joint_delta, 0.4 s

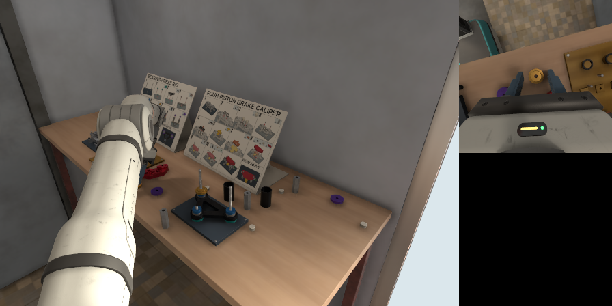R joints -46 70 42 22 82 55, 485 562 39, -41 11 -90, 26 97 0, 50. Torso joints 519. Base. Camera 46 -217 571, 68 56 -47, 63 -78 -1

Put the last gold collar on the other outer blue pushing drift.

R500521491500491492495 B500500500
